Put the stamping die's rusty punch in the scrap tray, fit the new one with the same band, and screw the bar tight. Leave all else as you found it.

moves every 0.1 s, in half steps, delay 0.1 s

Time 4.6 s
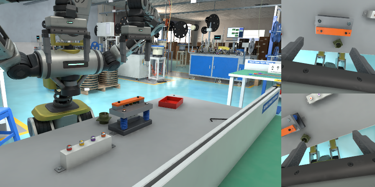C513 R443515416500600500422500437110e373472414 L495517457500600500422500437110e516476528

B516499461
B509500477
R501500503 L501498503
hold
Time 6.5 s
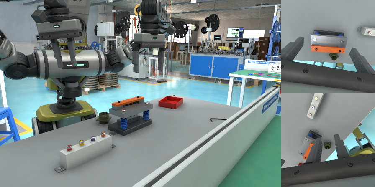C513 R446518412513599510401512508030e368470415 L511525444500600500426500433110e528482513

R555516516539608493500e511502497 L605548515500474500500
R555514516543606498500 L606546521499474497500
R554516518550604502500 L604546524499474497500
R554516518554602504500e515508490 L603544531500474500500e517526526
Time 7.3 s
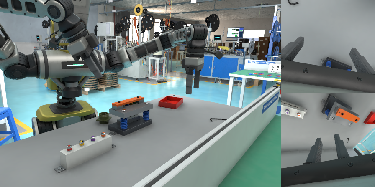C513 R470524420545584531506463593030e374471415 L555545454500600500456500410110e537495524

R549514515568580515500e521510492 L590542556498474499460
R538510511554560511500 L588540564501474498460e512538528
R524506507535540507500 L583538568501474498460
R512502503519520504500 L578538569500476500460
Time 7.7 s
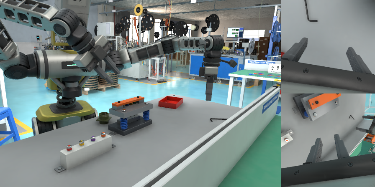C513 R480527423557573538554432549030e379472413 L574554466500600500474500403078e539502529

L572536563500478500461
L555528549501482498500
L537518531501488498500
L517506515
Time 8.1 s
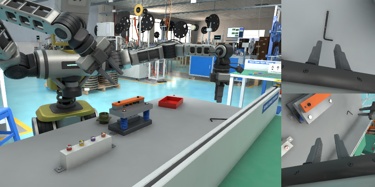C513 R482527423559570539559429538030e380472413 L588561478499600500489500401030e540508532

L504502505
hold
hold
L503508499500498500496
L508520498
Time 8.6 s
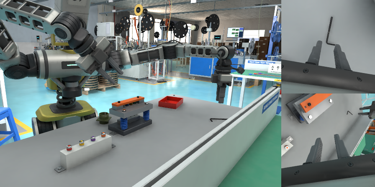C513 R482527423559571539559429538030e380472413 L591562481500600500492500400030e541508532

L517538499
L523550497498498499500
L523560500
L522560499500496500500
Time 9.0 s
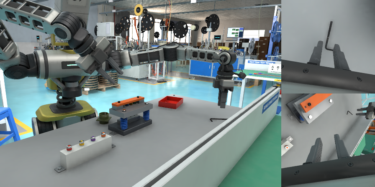C513 R482527423559571539559429539030e380472413 L594569481500600500494500400026e541511529

L517554499
L510544499
L504530500
L500518500
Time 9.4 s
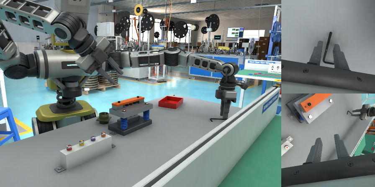C513 R482527423559571539559429539030e380472413 L598581481500600500496500400026e542516525

hold
hold
hold
L500500500500500500474
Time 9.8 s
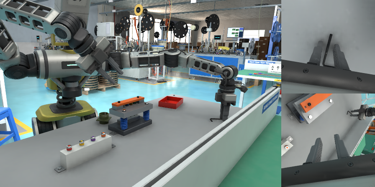C513 R482527423559571539559429539030e380472413 L598583481500600500496500400026e542517525

hold
hold
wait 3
L500488500
L498474499499498502500
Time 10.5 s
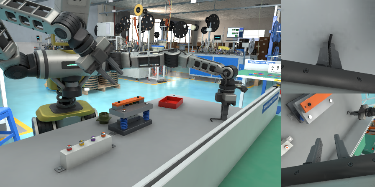C513 R482527423559571539559429539030e380472413 L598583481500600500496500400005e542517525

L493450496497494505500
L482432492494490510500
L463424485491486515500e495466513
L442428477488482521500
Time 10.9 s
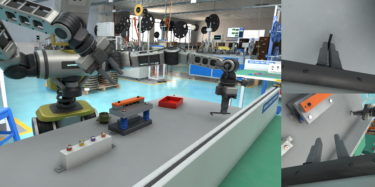C513 R482527423559571539559429539030e380472413 L597576480498600498498498400005e542514526

L421438469487480525500
L407450461489480526500
L399456459489480526500
L397456458490478529500
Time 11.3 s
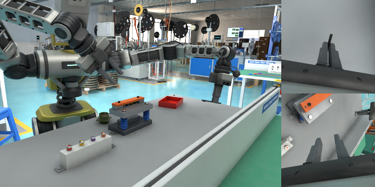C513 R482527423559571539559429539030e380473413 L581560474481597488515490402005e541509532

R508502507 L397458458490478529500
R521502515 L397462458492480530500e496496523
R540504526 L395468457492482530500
R557504538 L394474456492482530500
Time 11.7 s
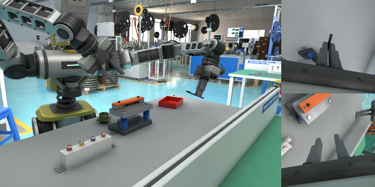C513 R483528424559571539559429538030e381472413 L561552466467592478530488405005e540509538

R567506544 L392480455494480529500
R570506546 L392480455496482530500
R570506546500500500500 L395482457496484530500e499502506
R565504543 L405484460494484529500e499498502
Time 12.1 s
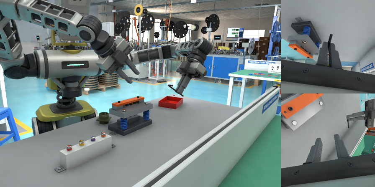C513 R497529433559571539559429539030e395472417 L536546456451581468546493412005e540510541

R548502533 L428488469496488523500
R530502520 L452492479498492515500
R515502509 L477496488
hold
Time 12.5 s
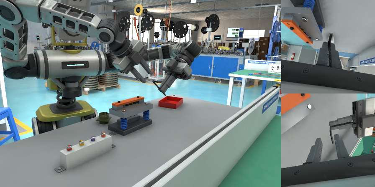C513 R508529440559571539559429539030e405474421 L520544449441571462554500416005e540509541

hold
L500500500
B499500501
B493500510
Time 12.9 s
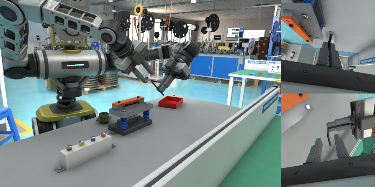C513 R508530441559571539559429539030e406474421 L519543449441571461555500416005e540509541

B483500527
B472499545
R501498505 L501498505 B464498557
B460498562
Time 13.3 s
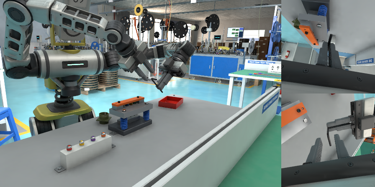C513 R510530456555571544555429544030e408474426 L519544466445571456562500422005e533509555

B462498559
B469498550
B479499534
R500502496 B491500515
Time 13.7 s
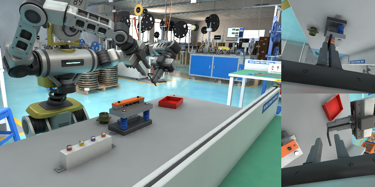C513 R507529485547571552547429553030e413474439 L515543496453571447574500433005e514510587

R500502496 L500502496
hold
R499500497
hold
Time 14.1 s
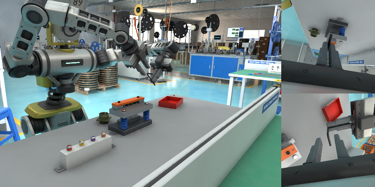C513 R507530486547571553547429553030e413474441 L515544497453571447575500434005e510509592

hold
hold
R502504504
R507510509
R514520515
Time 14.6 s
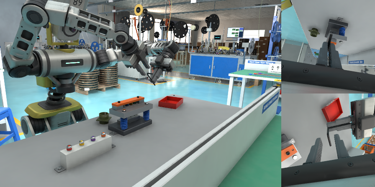C513 R507530487547571553547429553030e413474440 L515543497453571447575500434005e510510592

R518526520502502501500
R518526520
R517524519
R512518514
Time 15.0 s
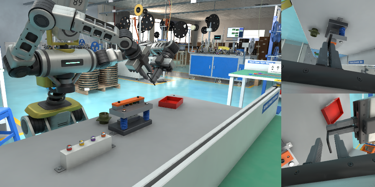C513 R511535491547571553548429552030e418477442 L515544497453571447575500434005e510510592

R507512509
R502504504
hold
R500500500
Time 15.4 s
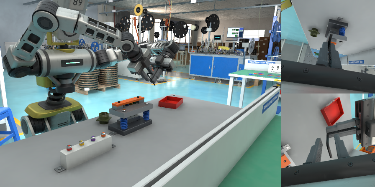C513 R512537493547571553548429552030e420478444 L515543497453571447575500434005e510510592

R500500500500500500470
hold
hold
hold
